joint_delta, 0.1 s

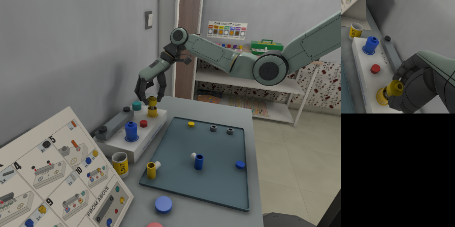R joints 24 38 66 29 -81 -52, 747 -176 931, 0 0 -100, 87 49 0, 35, tips 20 29 148, 31 83 150, 8 82 149, -13 52 67. Torso joints 691. Base. Camera 581 572 1291, 10 -87 -49, -99 -13 4

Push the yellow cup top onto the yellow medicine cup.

R500497494501508495485t501510498i499494499m500497499r500500500 B500500500
